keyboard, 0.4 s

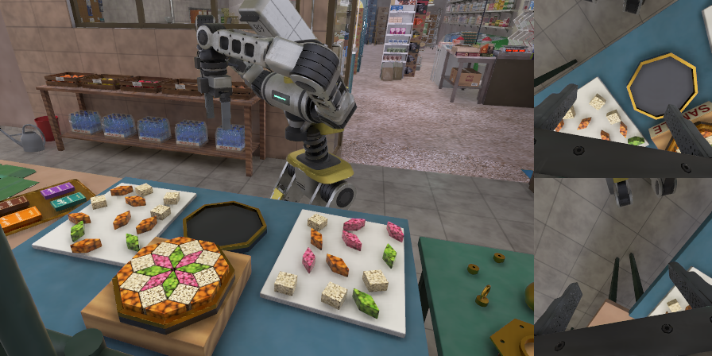R -198 236 1165, 0 100 0, 48 0 -88, 110. L -135 255 878, 0 100 0, 48 0 -88, 110. Base. Camera 518, 0 44 90, 100 0 0

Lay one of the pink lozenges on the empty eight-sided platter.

B 102 0 0.0
